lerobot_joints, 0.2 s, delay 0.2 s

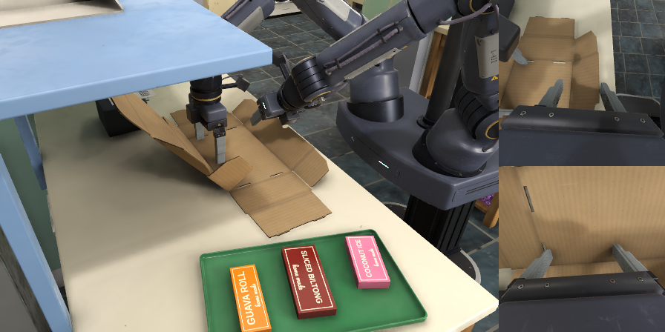R joints -10 54 10 64 -29 70 24, 592 -83 15, 2 0 -100, -8 100 0, 110. L joints -15 36 8 106 35 30 84, 440 -78 59, 8 -70 -71, -100 -6 -4, 66. Torso joints 367. Base. Camera 830 719 542, -32 -75 -58, -92 40 -1
{"right_j1.pos": -10.5, "right_j2.pos": 54.3, "right_j3.pos": 9.6, "right_j4.pos": 63.9, "right_j5.pos": -29.0, "right_j6.pos": 70.0, "right_j7.pos": 23.5, "right_grip.pos": 100, "left_j1.pos": -15.1, "left_j2.pos": 35.7, "left_j3.pos": 8.2, "left_j4.pos": 105.9, "left_j5.pos": 34.9, "left_j6.pos": 29.7, "left_j7.pos": 83.8, "left_grip.pos": 60, "t1.pos": 367.2, "forward.pos": 0.0, "left.pos": 0.0, "turn_left.pos": 0.0}

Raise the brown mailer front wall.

{"right_j1.pos": -10.1, "right_j2.pos": 55.1, "right_j3.pos": 9.3, "right_j4.pos": 64.8, "right_j5.pos": -29.0, "right_j6.pos": 69.0, "right_j7.pos": 23.9, "right_grip.pos": 100, "left_j1.pos": -16.0, "left_j2.pos": 36.8, "left_j3.pos": 5.0, "left_j4.pos": 97.8, "left_j5.pos": 32.2, "left_j6.pos": 34.9, "left_j7.pos": 86.6, "left_grip.pos": 58, "t1.pos": 366.0, "forward.pos": 0.2, "left.pos": 0.0, "turn_left.pos": 0.0}
